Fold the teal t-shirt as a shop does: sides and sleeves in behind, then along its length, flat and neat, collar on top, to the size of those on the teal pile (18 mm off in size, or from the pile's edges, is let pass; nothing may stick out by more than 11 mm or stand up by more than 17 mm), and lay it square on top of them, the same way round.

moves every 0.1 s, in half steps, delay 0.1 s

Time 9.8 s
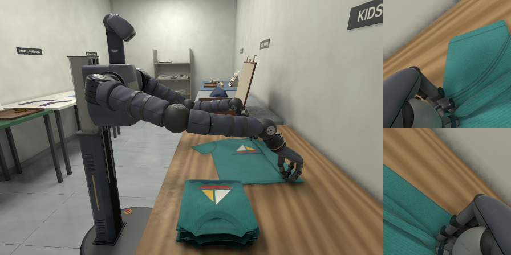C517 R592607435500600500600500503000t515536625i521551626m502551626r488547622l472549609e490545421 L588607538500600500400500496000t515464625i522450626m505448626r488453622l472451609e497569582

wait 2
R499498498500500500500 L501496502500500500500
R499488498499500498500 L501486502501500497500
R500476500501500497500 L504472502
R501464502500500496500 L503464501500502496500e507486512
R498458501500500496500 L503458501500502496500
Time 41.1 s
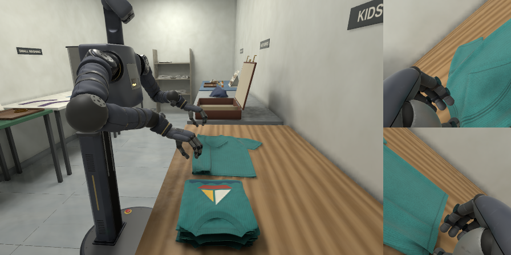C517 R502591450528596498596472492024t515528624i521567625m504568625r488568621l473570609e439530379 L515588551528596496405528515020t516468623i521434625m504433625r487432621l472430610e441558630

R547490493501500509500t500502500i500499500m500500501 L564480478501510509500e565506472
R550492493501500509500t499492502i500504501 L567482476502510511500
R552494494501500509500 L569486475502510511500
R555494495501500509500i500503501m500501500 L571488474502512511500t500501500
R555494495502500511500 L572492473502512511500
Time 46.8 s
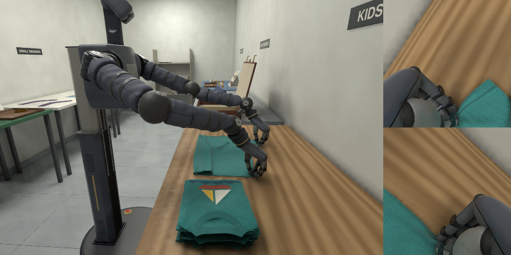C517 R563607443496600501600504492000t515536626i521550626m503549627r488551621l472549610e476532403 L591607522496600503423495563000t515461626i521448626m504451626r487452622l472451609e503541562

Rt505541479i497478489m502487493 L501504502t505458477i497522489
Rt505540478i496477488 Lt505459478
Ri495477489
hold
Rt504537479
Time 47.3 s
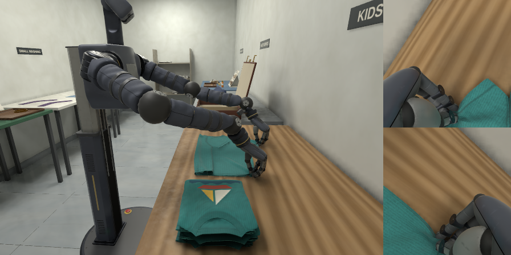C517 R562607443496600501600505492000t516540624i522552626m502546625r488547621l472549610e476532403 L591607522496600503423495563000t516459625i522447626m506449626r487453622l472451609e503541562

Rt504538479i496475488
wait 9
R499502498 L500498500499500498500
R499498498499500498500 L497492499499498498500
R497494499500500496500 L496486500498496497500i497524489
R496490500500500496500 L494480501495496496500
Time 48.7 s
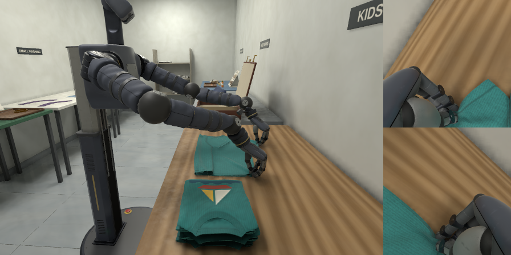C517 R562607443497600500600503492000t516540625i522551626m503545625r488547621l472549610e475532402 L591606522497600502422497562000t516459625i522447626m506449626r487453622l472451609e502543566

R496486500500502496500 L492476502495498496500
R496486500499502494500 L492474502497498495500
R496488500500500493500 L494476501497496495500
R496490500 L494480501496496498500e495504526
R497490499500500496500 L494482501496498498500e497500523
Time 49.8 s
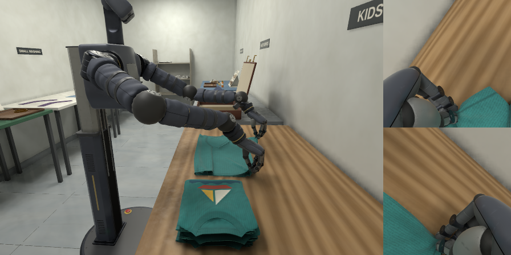C517 R561602443504600500600496491000t516540624i522551626m503545625r488547621l472549610e473531399 L589598522503600498419504559000t515459625i521447627m506449626r487453622l472451609e499547577

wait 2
R498498501499500498500 L494492501499496498500
R496496500500500496500 L489484502498494497500
R493492500500500496500 L485480502498492497500
R494492501499500494500 L484478500498492497500
R494492501500500493500 L481476500498490497500
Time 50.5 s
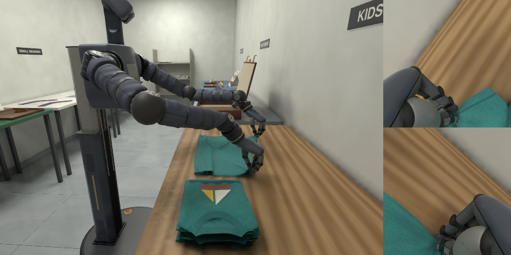C517 R560601443506600500599494491000t516540624i522551626m503545625r488547621l472549610e471531398 L587594523505600497417506555000t515459625i521447627m506449626r487453622l472451609e497549581

R493494500500500493500 L479478501497490495500
R493492500500500493500 L478478502497488495500
R491492501499500494500 L475476501497488495500
R489494502499500494500 L473476502497488495500
R488494500499500491500 L471478502496486493500
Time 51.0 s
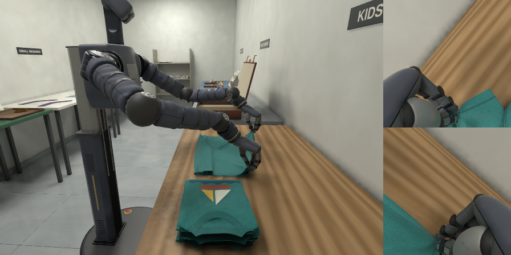C517 R559599444513599499599487492000t516540624i522551626m503545625r488547621l472549610e468532395 L581588522510599495412512546000t516459625i521447627m506449626r487453622l472451609e493553588

R488496500499500491500 L466482502496484493500
R488496500499500491500 L463484501496484493500
R487496501499500491500 L462484502499484494500
R485496502499500491500 L459484502499482494500
R484496500499500491500 L455484504498482492500
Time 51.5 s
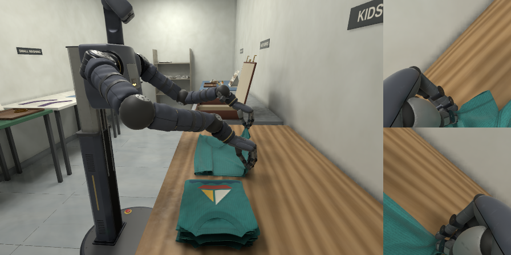C517 R556598444521598498597479492000t516540624i522551626m503545625r488547621l472549610e464534393 L572583523518598494407519532000t516458625i521446627m507449626r487453622l472451609e487558592

R484498500498500489500e487502489 L453486503498482492500e476518515
R485498502498500489500 L453488503498482492500
R485498502501500490500 L452492501498482492500
R484500500501500490500 L453498503499482491500
R484502500498500489500 L452502501500482493500
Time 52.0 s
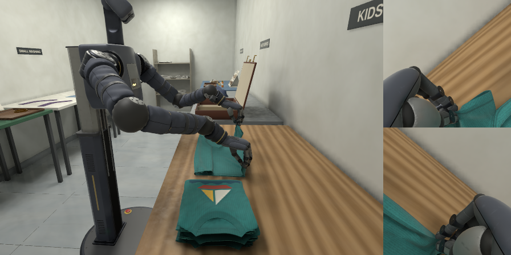C517 R552597444530595498595470492000t516540624i522551626m503545625r488547621l472549610e460535391 L560580524527596495405527516000t516458625i521446627m507449626r487453622l472451609e480564595

R485502502498500489500 L452506501500482493500
R485504502498500489500 L452512501499482491500
R485504502499500491500 L452516501501482490500
R484504500499500491500 L453518503502482492500e471524492
R486506499500500488500 L454520502500482493500e473522493
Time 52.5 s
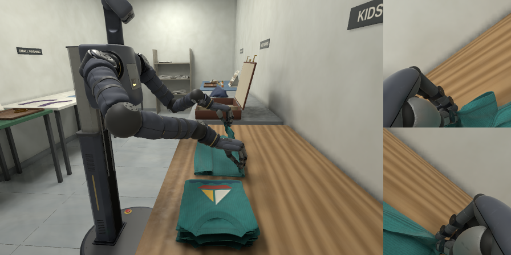C517 R549598444538593497592462492000t516540624i522551626m503545625r488547621l472549610e457538390 L548582525534594499406534501000t516458625i521446627m507450626r487453622l472451609e472570594

R487508501500500488500 L456522501499482491500e470522490
R488508503499500491500 L461522501500484493500
R488506503499500491500 L463522501500484493500
R489506502499500491500 L466524502502486492500
R489508502500500493500 L468528501503488493500
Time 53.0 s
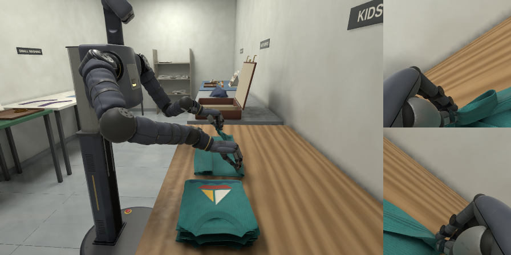C517 R545600445547588496588453492000t516540624i522551626m503545625r488547621l472549610e452542389 L536588525541591506410542485000t516458625i521446627m507450626r487453622l472451609e463577591

R491508501500500493500 L472530500501488495500
R491508501500500493500 L475530501501488495500
R493508500499500494500 L476530503501488495500
R493508500499500494500 L478528502501490495500
R494508501499500494500 L481526500502492496500
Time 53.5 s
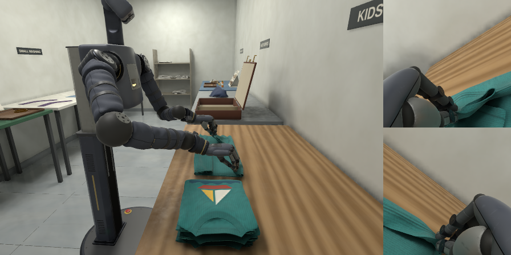C517 R543602445552585496585448493000t516540624i522551626m503545625r488547621l472549610e450544389 L530595526545589511414547477000t516458625i521446627m507450626r487453622l472451609e457580589

R494508501499500494500 L484524500502492496500
R496508500500500496500 L487520501502492496500e492502495
R496506500500500496500 L488518500501494497500
R497506502500500496500 L490514499501496497500
R496506500 L493514500501496497500
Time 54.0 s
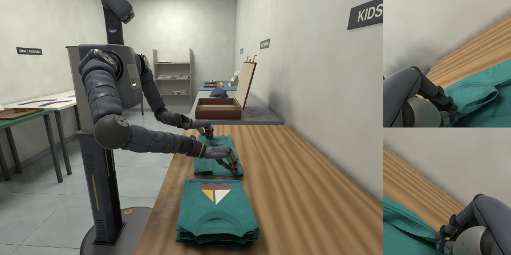C517 R542604445556583495582443493000t516540624i522551626m503545625r488547621l472549610e448546390 L526601526548587516418550472000t516458625i521446627m507450626r487453622l472451609e453582587

L496508500501496497500
hold
hold
hold
R498500501
R494500501
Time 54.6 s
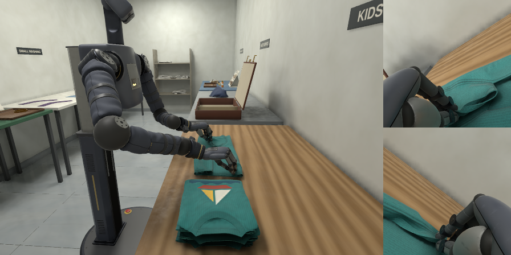C517 R541604445557582495582443493000t516540624i522551626m503545625r488547621l472549610e448547390 L525603526548586517420551470000t516458625i521446627m506450626r487453622l472451609e452582586

R488502500
R487502501
R487500501
R487500501
R488500503e499498498
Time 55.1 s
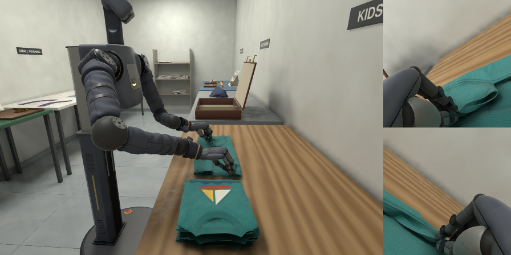C517 R538604445557582495582443493000t516540624i522551626m503545625r488547621l472549610e446547389 L525603526548586517420551470000t516458625i521446627m506450626r487453622l472451609e452582586

R491500501e501496497
R496500500e502498499
hold
hold
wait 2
Rt504536480i496477488m502492494l500501500 Lt504462479i498523489m498511494r500499500
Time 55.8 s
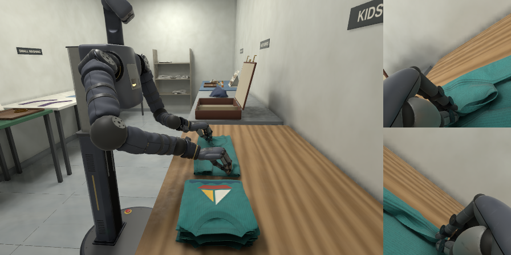C517 R537605446557582495582443493000t516540624i522551626m503545625r488547621l472549610e446546389 L525603526548586517420551470000t516458625i521446627m506450626r487453622l472451609e452582586

Rt502523489i497488494m501500497r500504500l499505500 Lt502477488i499512494m498503496r500493501l499494501
R500498500t500500498i499507500m500512501r499517502l498516501 Lt500501497i500496498m499489500r499485501l499487501
R497498499501500502500t499486500i499514499m498522502r500519501l499518501 L500500500499500503500t500516500i500488499m501482501r500482500l499484500
Rt499482501i500514499m500519501r500515500l501512500 Lt499519501i499487499m501483501l501485500
R500498500501500502500l501505499 L498498501t500516501m501491500r501493499l501493499
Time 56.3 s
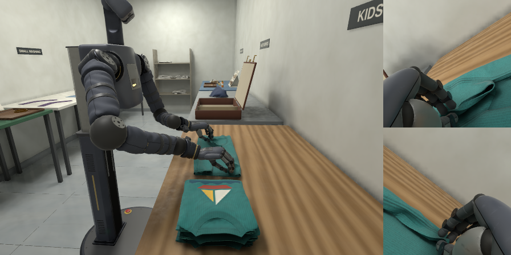C517 R537604445556583496582444493012t516535623i521561626m503563627r487564623l471565611e446546389 L525603526547586517419551470012t515465624i521438625m503437626r487437622l471437610e453582586

R500498500499500503500t500494501i500504500m500502499l502503499 L497498499t500505500i500497500m501498500l501496500
R498498501t500499500i500499500l501503499
Ri500499500 Lt500499500m500501500
R497500499501500502500m500499500 L497500499498500501500
R496498500500500504500 L495498499498500504500
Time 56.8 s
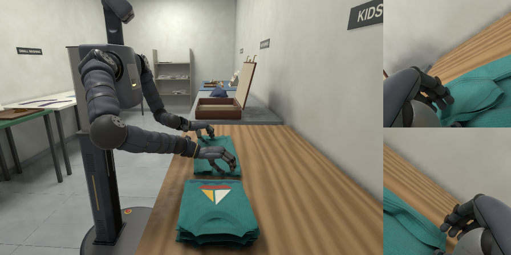C517 R536604445555584496583445493026t515526624i521567625m504568626r487568622l472570609e446545388 L524602526547587517419550470027t515474624i521432625m504433626r488433621l472430610e452583586

R494498501501500506500 L493498497499500505500
R489498502501500506500 L491498496499500505500
R487498501500500507500 L488498496499500505500
R484498500500500507500 L485498495499500505500
R482500501500500507500 L482500494498500504500
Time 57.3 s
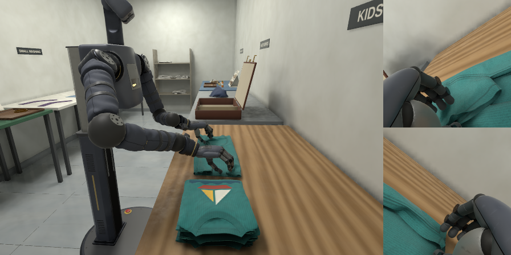C517 R533604446550587496586450493026t515526624i521567625m504567626r487568622l472570609e446544387 L521602525543589516416545469027t515474624i521432625m504433626r488433621l472430610e451583585

R482500501501500506500 L482500494498500504500
R484498500501500506500 L485498495499500505500
R487498501500500507500 L488498496499500505500
R489498502500500507500 L491498496497500507500
R491492501501500509500 L492494498498504508500
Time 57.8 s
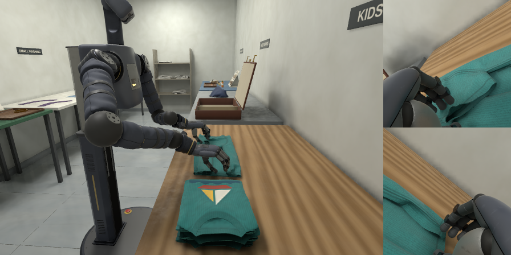C517 R529604446544590496589456493026t515526624i521567625m504567626r487568622l472570609e444542386 L518602524538591514414541469027t515474624i521433625m504433626r488433621l472430610e450584584

R494486501502500511500 L495486499498508508500
R496478500501500513500 L497478499496508509500
R496472500501500513500 L497472499496508509500e515494505
R497464499501500513500 L497466499497508511500e519494505
R498458501501500513500 L497462499497508511500
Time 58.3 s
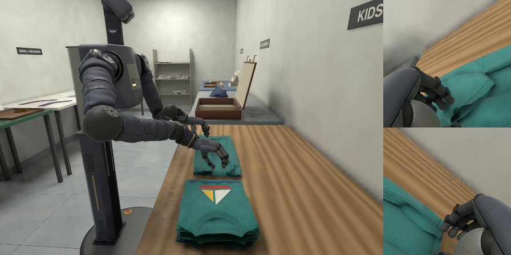C517 R527599446535594497593465492026t515526624i521567625m504567626r487568622l472570609e445538384 L516597523532594509410533473027t515474624i521433625m504433626r488433621l472430610e451583585

R498454501501500513500 L498456501496508509500
R498456501500500512500e510472494 L498458501498508508500
R500472500500500507500e509478495 L500474500499506505500
L500490500499502503500
R500500500
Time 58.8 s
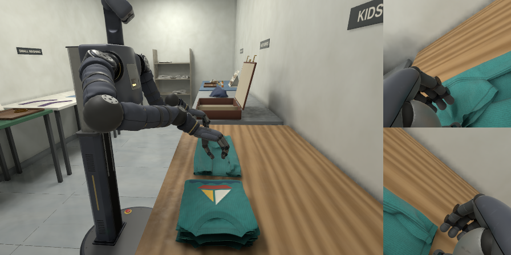C517 R527589446526597498596474492026t515526624i521567625m504567626r487568622l472570609e447531382 L516588523525597505406526479027t515474624i521433625m504433626r488432621l472430610e455582585

L500500500
B500500501
B500500511
B500500526
L501500502 B500500538
R500500504 L500500504 B500500537
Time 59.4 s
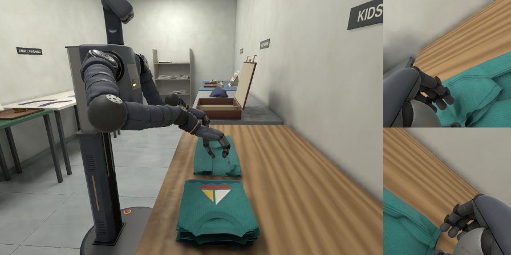C517 R530589452526597499596474496026t515526624i521567625m504567626r487568622l472570609e455531385 L515588528525597507407526474027t515474624i521433625m504433626r488432621l472430610e451582588

B500500524
hold
R499500494 L500498496
hold
hold
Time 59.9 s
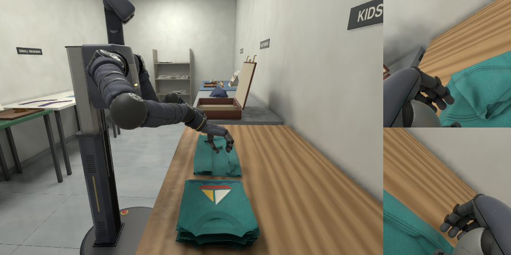C517 R533589459526597501597474502026t515526624i521567625m504567626r487568622l472570609e461531387 L514588535525597508409526469027t515474624i521433625m504433626r488432621l472430610e447582589

hold
hold
hold
R500500500t500499500i500501500m500501500r500501500l500501500 Lt500501500i500499500m500499500r500499500l500499500
R502498511498496501500t500498500i500502500m500502500r500502500l500502500 L499498503500506500500t500502500i500498500m500498500r500498500l500498500
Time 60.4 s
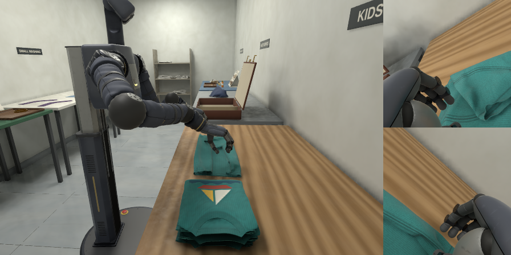C517 R533589459526597501597474502026t515526624i521567625m504567626r487568622l472570609e461531387 L514588535525597508409526469027t515474624i521433625m504433626r488432621l472430610e448582589

R505496523499494503500 L500496507500512500500r500498500
R507494531498492504500 L502496511503516501500
R509494534498490504500 L502496511503518501500
R508494537498488504500 L501496509502520499500
R509494541498488504500 L499496510500522500500
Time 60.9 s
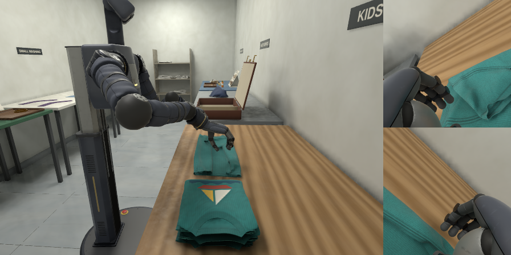C517 R534588466523597501597477509030t515524624i521569625m504569626r487570622l472572609e466533391 L514587537525597506405526481030t515476624i521431625m504431626r488430621l472428610e447580597

R509492546496486505500 L500494512501522502500
R510492548497486507500 L501494513503524501500
R511494549497486507500e538496528 L501494513502526499500
R512492551497484507500e540494532 L502494515502528499500
R512492554497484507500e540496534 L502492515503528501500
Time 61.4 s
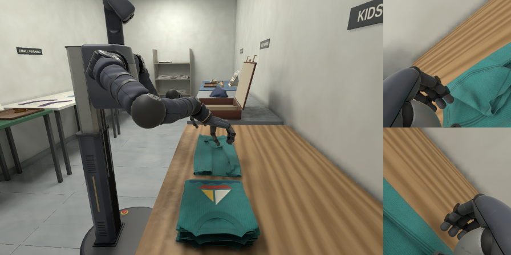C517 R537587479518598500596482522030t515524624i521569625m504569626r487570622l472572609e476533399 L514586539526596502404526503030t515476624i521431625m504431626r488430621l472428610e446574609

R511490557497484507500e539496537 L502492515503530501500
R512490558496482505500e541492541 L500492516501530502500
R513490560496482505500e540494543 L501492518501530502500
R514492562495482508500 L503492517503532501500
R514490562496482509500 L503492517503534501500
